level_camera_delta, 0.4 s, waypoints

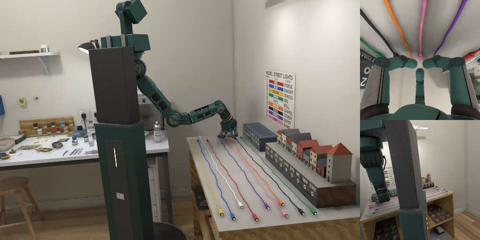R 253 543 1744, -5 81 59, -90 -29 33, 14, tips 0 -15 136, 13 8 136, -13 8 136. Base. Camera 572, -2 24 97, 100 7 0

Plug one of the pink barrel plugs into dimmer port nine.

R499524501500501500499t500500499i500500500m500500500
